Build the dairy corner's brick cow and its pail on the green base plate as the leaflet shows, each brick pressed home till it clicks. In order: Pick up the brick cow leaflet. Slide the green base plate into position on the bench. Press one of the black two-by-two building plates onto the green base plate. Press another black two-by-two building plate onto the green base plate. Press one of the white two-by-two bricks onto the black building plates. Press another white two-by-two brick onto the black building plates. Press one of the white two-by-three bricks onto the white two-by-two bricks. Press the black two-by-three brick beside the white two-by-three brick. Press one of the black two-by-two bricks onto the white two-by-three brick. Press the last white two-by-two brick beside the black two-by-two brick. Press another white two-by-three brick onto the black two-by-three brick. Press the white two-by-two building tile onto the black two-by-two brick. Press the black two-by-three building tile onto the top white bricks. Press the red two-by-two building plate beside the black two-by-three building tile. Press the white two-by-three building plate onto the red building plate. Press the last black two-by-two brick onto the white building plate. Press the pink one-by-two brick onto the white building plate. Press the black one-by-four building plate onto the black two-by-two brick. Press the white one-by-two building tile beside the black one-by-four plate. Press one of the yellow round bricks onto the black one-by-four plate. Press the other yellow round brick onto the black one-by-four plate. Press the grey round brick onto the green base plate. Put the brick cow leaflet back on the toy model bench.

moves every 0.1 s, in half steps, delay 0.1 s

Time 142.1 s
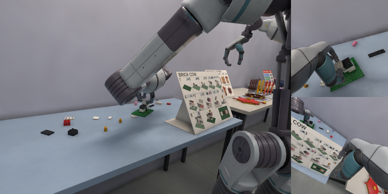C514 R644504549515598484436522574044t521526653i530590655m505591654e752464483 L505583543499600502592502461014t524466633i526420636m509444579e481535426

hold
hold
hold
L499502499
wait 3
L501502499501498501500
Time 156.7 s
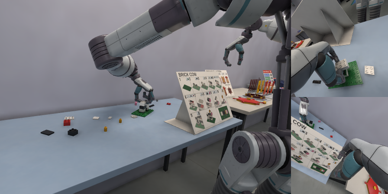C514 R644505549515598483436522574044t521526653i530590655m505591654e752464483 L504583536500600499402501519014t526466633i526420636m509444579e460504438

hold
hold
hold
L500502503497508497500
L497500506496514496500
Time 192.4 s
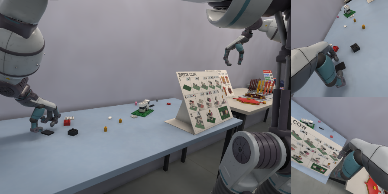C514 R644504549515598483436522574044t521526653i530590655m505591654e752464484 L396592438500600499467499406024t524473634i525412635m509446593e443458362

Lt500495500i501505500
Li501505500
Lt500496500i501505500
Lt500497500i500505500
Lt500497499i500505500
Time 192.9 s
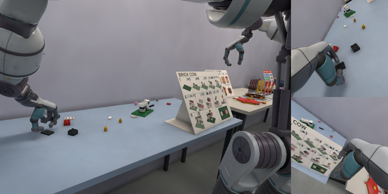C514 R644504549515598483436522574044t521526653i530590655m505591654e752464484 L396592438500600499467499406014t524468633i526420635m509446593e443458362

Lt500497500i500505500
Lt500496500i501505500
Lt500496500i501505500
Lt500496500i501505500
Lt500496500i500505500
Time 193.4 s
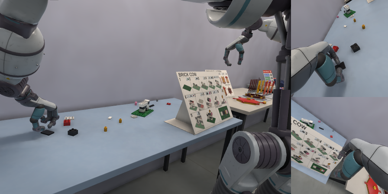C514 R644504549515598483436522574044t521526653i530590655m505591654e752464484 L396592438500600499467499406005t524463633i527428635m509446593e443458362

Lt500496500i500505500
Lt500495500i501505500
Lt500495500
Lt500495500i500502500
L500498500t500501500i499492500
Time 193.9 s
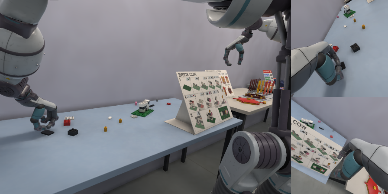C514 R644504549515598483436522574044t521526653i530590655m505591654e752464484 L396592438500600499467499406000t524456634i528435635m509446593e443458362

L499492501t500505500i498488500e503502492
L500492500t500509500i498486500e504504487
L500494500t500511501i498488500
Lt500511501i499489500
Lt500511500i499489500
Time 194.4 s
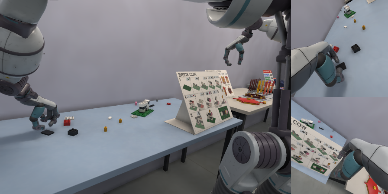C514 R644504549514598484436522574044t521526653i530590655m505591654e752464484 L396591438500600499467499406013t524465634i526418635m509446593e443458361

Lt500509501i499492500
Lt500505500
Lt500502499
L501500501
hold
hold
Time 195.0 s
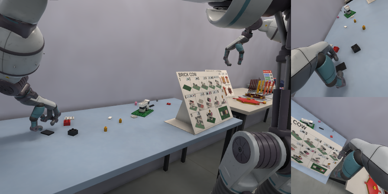C514 R644504549515598483436522574044t521526653i530590655m505591654e752464484 L396591438500600499467499406027t524475633i525409635m509446593e443458361

hold
R500504500 L500498500
R500516500e497530506 L500496503e503502497
R500530500497500500500e496556510 Le504506496
R500542500e497570514 L500498500e507508496
R500532503e499564516 L499494504503500500500e507508493
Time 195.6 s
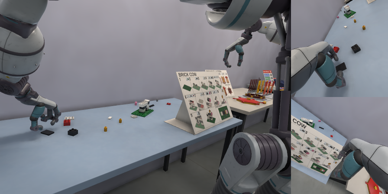C514 R644508548515597482436523573044t521526653i530590655m505591654e751470484 L396591438500600499467499406027t524475633i525409635m509446593e444459360

R500532500e499566516 Le508510494
R499524499e499558513 Le508510494
R500514500503500500500e499546510 L499498499e507508496
R500506500e497532508 L499502499e504506499
R500498500e497518506 L500502500e501506499
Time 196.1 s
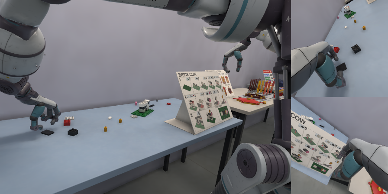C514 R644516549514598483436522574044t521526653i530590655m505591654e751486488 L396590438500600500467500406027t524475633i525409635m509446593e446461359

Re497506503
R500500500
hold
hold
L497518508500504500500e497522508
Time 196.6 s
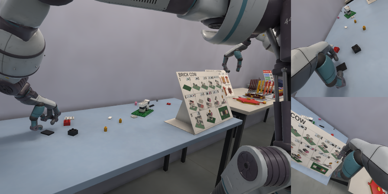C514 R644515549514598483436522574044t521526653i530590655m505591654e751489488 L396591438500600500467500406027t524475633i525409635m509446593e446461359

L494534517500506500500e493542518
L494542517e493544521
L497540508499502501500e497542511
L501526501
L501506501500500500500
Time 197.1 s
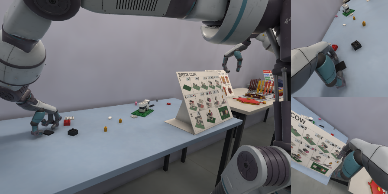C514 R644516549514597483436522574044t521526653i530590655m505591654e751489488 L395598441500600499464499407027t524475633i525409635m509446593e445470362

hold
hold
hold
hold
Lt500497500i500503500
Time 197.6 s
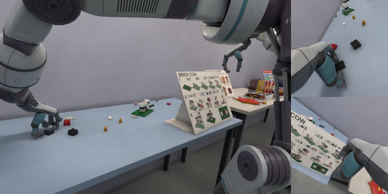C514 R644515549514598483436522574044t521526653i530590655m505591654e751488488 L395599441500600499464500407027t524475633i525409635m509446593e445471362

Lt500495500i501505500
hold
Lt500496500i501505500
Li500505500
Lt500498500
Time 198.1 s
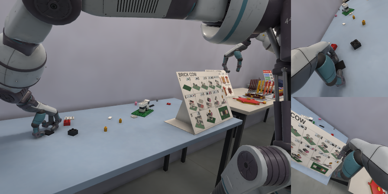C514 R644515549514598483436522574044t521526653i530590655m505591654e751488488 L395599441500600499464499407019t524470633i526415635m509446593e445471362

Lt500498500i500504500
Lt500497500i501504500
Lt500497500i501504500
Lt500501500i500501500
Lt500498499i500502499m500500498
Lm500500496
Lt500496499i500503499
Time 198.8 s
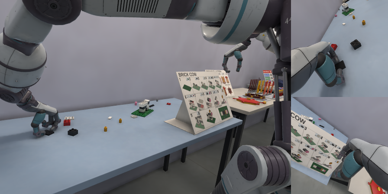C514 R644515549514598483436522574044t521526653i530590655m505591654e751488488 L395599441500600499464499407014t524467633i526420635m509446592e445471362

Lm500500496
Lm500500497
Li501504499m500500497
hold
L500488500
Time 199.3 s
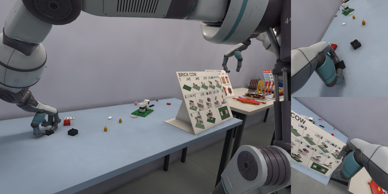C514 R644515549514598483436522574044t521526653i530590655m505591654e751488488 L395599441500600499464499407013t524466633i526420635m509446586e445471362

L501466501500502500500t500496498i500505498m500499498e509494477
L510452510500506500500e511490472
L527450527500510500500t500494498i501506498m500500497e506482483
L549458550500518500500i501507498m500500497
L575474569500526500500
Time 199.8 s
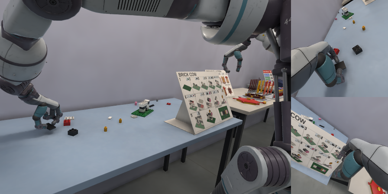C514 R644515549514598483436522574044t521526653i530590655m505591654e751488488 L397590444500600500460499408013t524466634i526420635m509445584e447468358

L590482585500532500500t501493497i501507497m500499497
L597482592499538499500
L596482591500540497500
L593484588500540497500e477488568
L593486585500542497500
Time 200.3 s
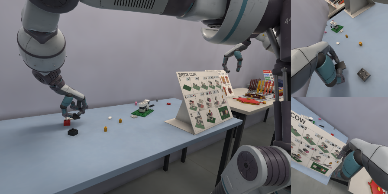C514 R644515549514598483436522574044t521526653i530590655m505591654e751488488 L421585465499600499435499424013t525466634i526420636m509444580e443464367

L596484588499546499500
L597484592500548500500
L600484592500548497500
L600484592500548497500
L599484591499550499500
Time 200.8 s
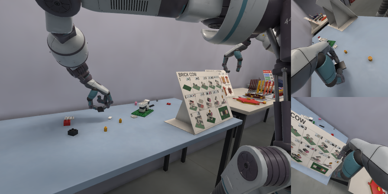C514 R644515549514598483436522574044t521526653i530590655m505591654e751488488 L446581488499600500409499458013t525466634i526420636m509444580e438463389

L599484591500548500500
L599484591500546500500
L600484592499546499500e511500633
L600484592499544499500e520496639
L599482593500542500500e528496636
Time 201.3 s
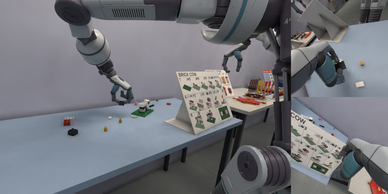C514 R644515549515598483436522574044t521526653i530590655m505591654e751489488 L473576512499600499400499501013t525466634i526420636m509444580e438465422

L599484591500540500500e537500633
L595488589500536500500e544502629
L588492582501530499500e547504615
L572502567501522499500e544506595
L547518541500514500500
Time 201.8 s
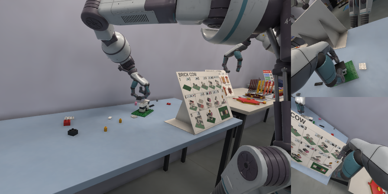C514 R644516549515597483436522574044t521526653i530590655m505591654e751488488 L499573536499600499406500535013t525466634i526420636m509444580e448465456

L523528517500508500500
L506516506
L499504501
hold
hold
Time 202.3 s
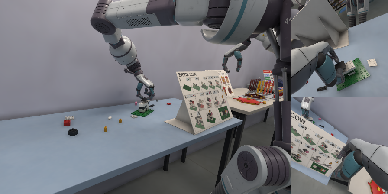C514 R644515549514598483436522574044t521526653i530590655m505591654e751488488 L505576542500600499409500542013t525466634i526420636m509444580e453467466

L500504503501500501500
L499508504501502501500
L497512506500502503500
L497512506500502503500
L500512503
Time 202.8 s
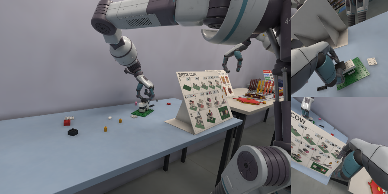C514 R644515549514598483436522574044t521526653i530590655m505591654e751488488 L505578543498600500409498542013t525466634i526420636m509444580e453467466

L500512500
L499514501
L497514500
L497516500
L497520500
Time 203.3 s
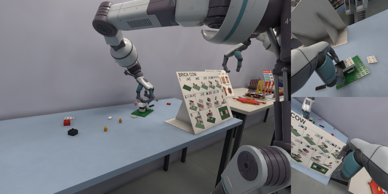C514 R644515549514598483436522574044t521526653i530590655m505591654e751488488 L505580544498600500410498543013t525466633i526420635m509444580e454469468

L497524500
L496524501t499494498m500500499
L497520500
Lt500496499i501506499
Lt500497500m500501502
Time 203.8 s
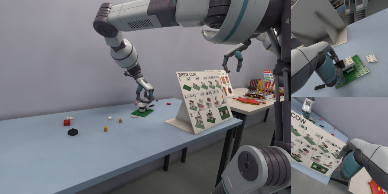C514 R645515548514598483436522574044t521526653i530590655m505591654e751488488 L505582544498600500410498543013t525465632i526419635m509444579e454470468

Lm500501504
Lt500498500i501504500m500500503
L499508499t500499500i500502500m500499499
L499500499t500501500i499500500m500499497e500492500
Li500499500
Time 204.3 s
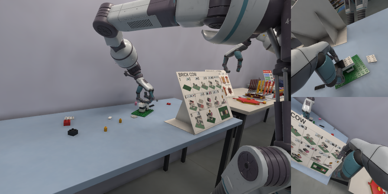C514 R644516549514598483436522574044t521526653i530590655m505591654e751489488 L505582544498600500410498543013t525465632i526419635m509444581e454470468

L500500500t500502500
Li500499500
L500496500t500504501i499497500
L500480500t500507501i499492500m500501504
L501460501t500505500i499494500m500500507
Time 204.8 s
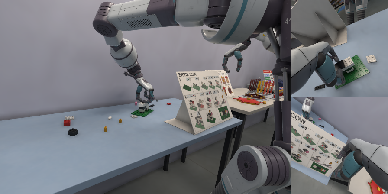C514 R644515549514598483436522574044t521526653i530590655m505591654e751488488 L504581544498600500410498543019t525469633i525416635m509444579e454469468

L501438501t500503500m500500507
L501426499i500499500m500500507e487466482
L501430499m500501506e489466483
L500448500m500501505e493478490
L500476500
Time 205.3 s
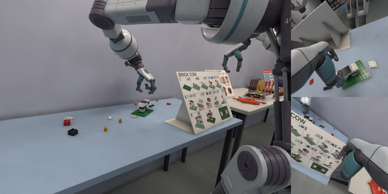C514 R644515549514598483436522574044t521526653i530590655m505591654e751488488 L505564543497600501410497543025t525473633i525410635m509445590e451462464

Lm499500502
L500500500
Lm500500501
L500500500
Le497514494
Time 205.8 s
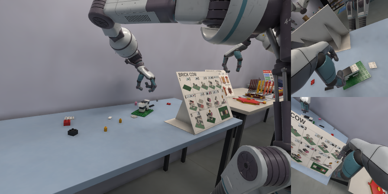C514 R644515549514598483436522574044t521526653i530590655m505591654e751489488 L505562544497600500410498543025t525473633i525410635m508446593e451461463

Le496530490
Le494538486
L497498500e494536483
Le496536484
Le497534489
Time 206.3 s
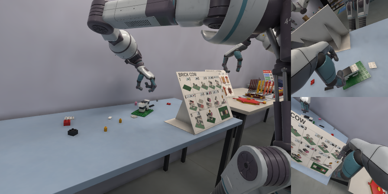C514 R644515549514598483436522574044t521526653i530590655m505591654e751488488 L505562544498600500410498543025t525473633i525410635m509446593e450468460

Le499536490
L499502501e500536489
L499498501e500534489
Le501536490
Le501538490
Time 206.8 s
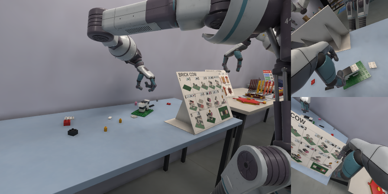C514 R644515549514598483436522574044t521526653i530590655m505591654e751488488 L505562544498600500409498542025t525473633i525410635m509446593e449477457

L500498503501502501500e503536492
Le504536493
L500500500e506538492
Le507538490
Le507538493
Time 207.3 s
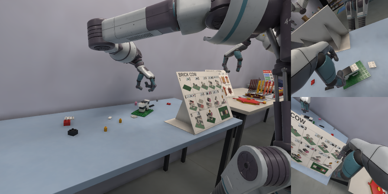C514 R644515549514598483436522574044t521526653i530590655m505591654e751488488 L505562544498600501410498543025t525473633i525410635m509446593e450487455

Le508538494
L500500500e510540493
L500498503e511540494
Le514544494
Le516546496
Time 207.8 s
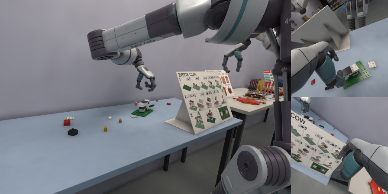C514 R644516549514598483436522574044t521526653i530590655m505591654e751488488 L505563544498600500410498543025t525473633i525410635m509446593e453497452

Le513534496
hold
hold
hold
L500500500
hold
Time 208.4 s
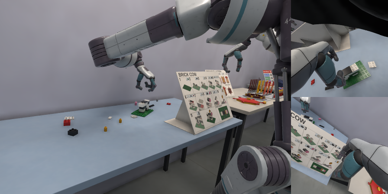C514 R644515549514598483436522574044t521526653i530590655m505591654e751488488 L505563544498600500410498543025t525473633i525410635m509446593e455504452

L500492500t499503500i499497500
L500474500t498506505i498494505
L507466507500498500500
L521482524500490500500
L535506544500478500500t499501502i500500501
L549524564500464500500
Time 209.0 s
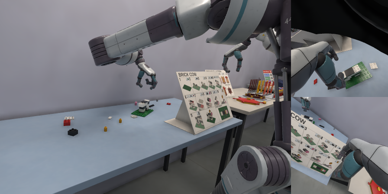C514 R644515549514598483436522574044t521526653i530590655m505591654e751488488 L506558546498600500408498540034t523479638i523404640m509446593e455503453

L555532572500452500500t500500501
L556534571501448499500t501500500
L554532565501448499500
L549530561503448500500
L548530559504446499500
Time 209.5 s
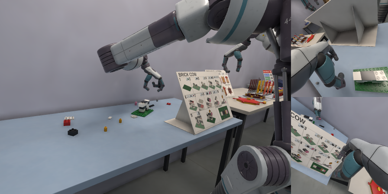C514 R644515549514598483436522574044t521526653i530590655m505591654e751488488 L520565563498600498400498500034t523479639i523405640m509446593e463511461

L548530559504446499500
L548532557504448499500e516518507
L548530557504448499500
L547530558503446500500
L548530557503446500500
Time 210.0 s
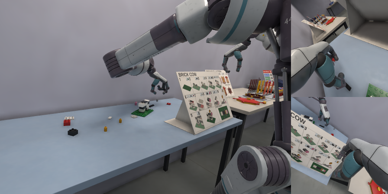C514 R644515549514598483436522574044t521526653i530590655m505591654e751488488 L533573579499600498412498453034t523479639i523405640m509446593e469516465

L551532559504448501500
L552532564504448501500
L555536567504448501500
L558540569504450501500
L554544565504456501500
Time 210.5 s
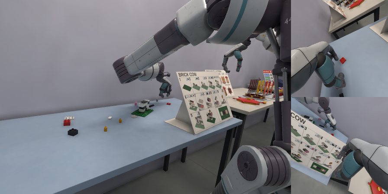C514 R644515549514598483436522574044t521526653i530590655m505591654e751488488 L547581595500600498444498417034t523479639i523405640m509446593e480524473

L540544548504466501500
L523538528504480501500
L508522511
L501504501503498500500
L499500499
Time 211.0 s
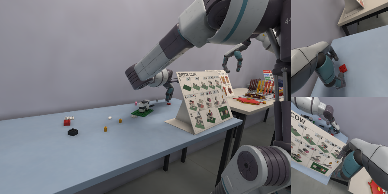C514 R644516549514598483436522574044t521526653i530590655m505591654e751488488 L556591606500600500466500406034t523479639i523405640m509446593e494530479

hold
hold
L501516501t500499498i500501498
L500532503499498501500t501495495i501504495
L500540500i501504495
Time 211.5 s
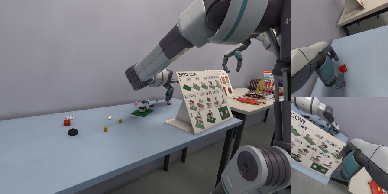C514 R644515549514598483436522574044t521526653i530590655m505591654e751488488 L556592606500600500466500406033t523479638i524405640m509446593e494531479

L499534501t500496497i501504498
L500520500t500498499i501504500
L500508500i501505500
Lt500498500i500505500
Lt500497500i500505500
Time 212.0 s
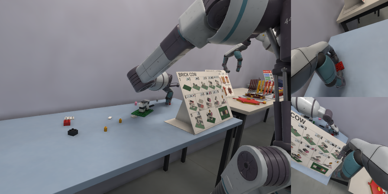C514 R644515549514598483436522574044t521526653i530590655m505591654e751488488 L556599606499600500467499405024t524474634i525412636m509446593e496533479

Lt500495500i500505500
Li501505500
Lt500496500i501505500
Lt500497500i501505500
Lt500497500i500505500
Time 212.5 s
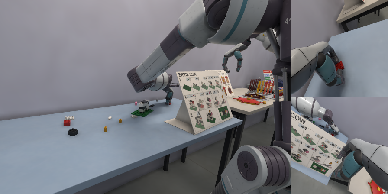C514 R644515549514598483436522574044t521526653i530590655m505591654e751488488 L556599606499600500467499405015t524468634i526420635m509446593e496533479

Lt500501499i500501499
Lt500498498i500503498m500500498
Lt501495497i501505497m500501496
Lt501494498
Lt500495498m500500496
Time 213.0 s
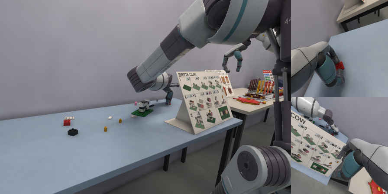C514 R644515549514598483436522574044t521526653i530590655m505591654e751488488 L556599606499600500467499405013t525467634i526421635m509446590e496533479

Li501507497m500500496
Lm500500496
Lm500500496
L500498500
L500480500m500500496
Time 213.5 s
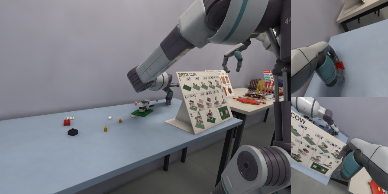C514 R644515549514598483436522574044t521526653i530590655m505591654e751488488 L556599606499600500467499405013t525467634i526421636m509446585e496533479

L497462494500498500500
L480456475500488500500m500499497
L460466446500478500500
L441470421500466500500e432504429
L429468409500454500500m500499498
